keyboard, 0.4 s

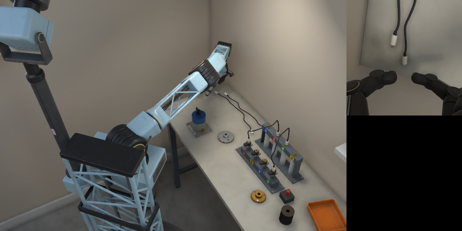R 175 1452 1756, -13 99 5, -72 -6 -69, 27, tips 0 -26 158, 30 125 156, 0 24 160, -30 125 157. Base. Camera 1523, -5 70 72, 100 7 0

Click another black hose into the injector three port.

> f6
